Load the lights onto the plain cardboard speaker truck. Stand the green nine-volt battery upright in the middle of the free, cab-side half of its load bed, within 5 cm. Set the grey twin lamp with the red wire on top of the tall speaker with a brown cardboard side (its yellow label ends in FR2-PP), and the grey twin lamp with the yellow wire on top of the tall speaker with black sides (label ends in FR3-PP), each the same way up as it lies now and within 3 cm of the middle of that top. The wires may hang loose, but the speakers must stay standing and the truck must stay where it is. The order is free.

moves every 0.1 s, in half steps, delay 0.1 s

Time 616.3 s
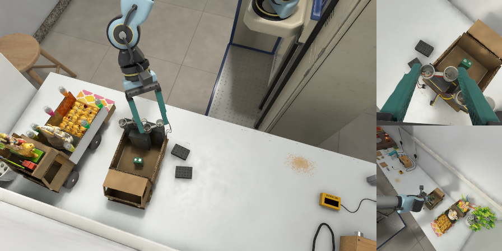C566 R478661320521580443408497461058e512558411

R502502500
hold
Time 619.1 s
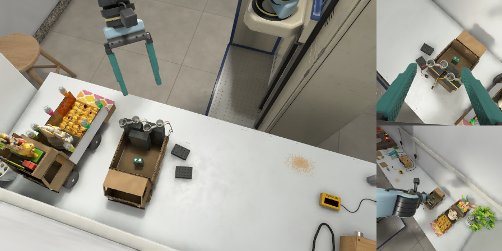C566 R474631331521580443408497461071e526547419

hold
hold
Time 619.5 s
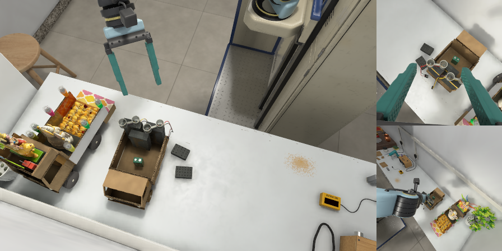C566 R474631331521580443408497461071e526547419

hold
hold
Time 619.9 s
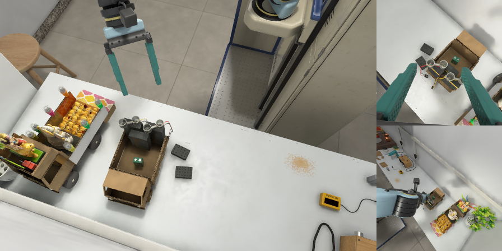C566 R474631331521580443408497461071e526547419

hold
hold
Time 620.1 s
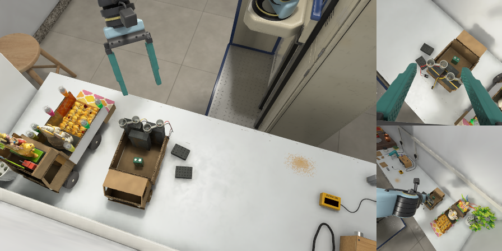C566 R474631331521580443408497461071e526547419

hold
hold
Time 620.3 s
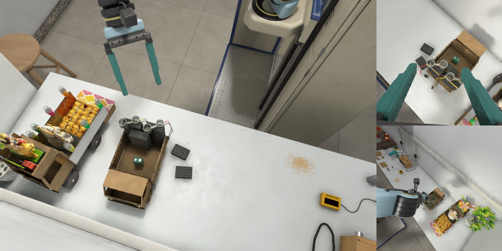C566 R474631331521580443408497461071e526547419

done
